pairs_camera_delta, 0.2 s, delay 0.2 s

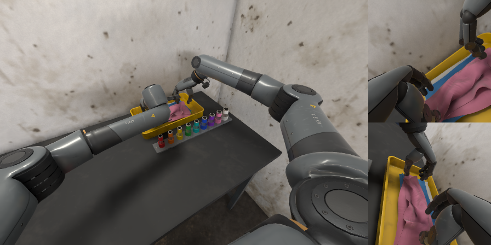R -5 -113 749, -3 67 74, -99 -13 8, 37, tips 17 20 123, 26 73 125, 6 73 124, -15 73 121. L -151 -43 702, -4 63 77, 53 67 -52, 42, tips 17 -18 123, 26 -76 124, 6 -76 124, -15 -77 121. Base. Camera 1311, 0 -74 -68

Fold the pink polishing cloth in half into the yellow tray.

R: position x=+0 y=-13 z=+3 rotation rx=-2.2 ry=+10.2 rz=+11.9 grip=-1 thumb thumb_x=+0 thumb_y=+0 thumb_z=+0 index index_x=+0 index_y=+0 index_z=+0 middle middle_x=+0 middle_y=+0 middle_z=+0 ring ring_x=+0 ring_y=+0 ring_z=+0 | L: position x=+2 y=+2 z=-2 grip=+1 thumb thumb_x=+0 thumb_y=+0 thumb_z=+0 index index_x=+0 index_y=+0 index_z=+0 middle middle_x=+0 middle_y=+0 middle_z=+0 ring ring_x=+0 ring_y=+0 ring_z=+0 | base forward=+0 left=+0 turn_left=+0.0
